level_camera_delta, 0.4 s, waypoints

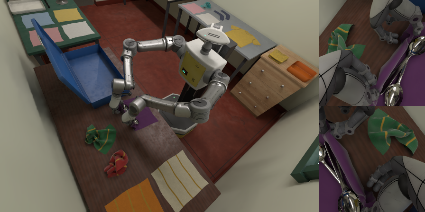R -167 963 566, 17 94 29, -47 34 -82, 42, tips 14 22 134, 26 79 135, 7 80 135, -11 43 72. L -65 934 448, 33 94 7, 93 -34 17, 0, tips 18 -45 133, 25 -58 135, 7 -56 134, -11 -47 60. Base. Camera 1776, 12 84 53, 99 -14 0

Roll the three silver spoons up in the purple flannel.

R501500499500500500500t500500500i500500500m500499500r500500500 L500497499500501500500t500494498i500505499m500504499r500501500 B500500500
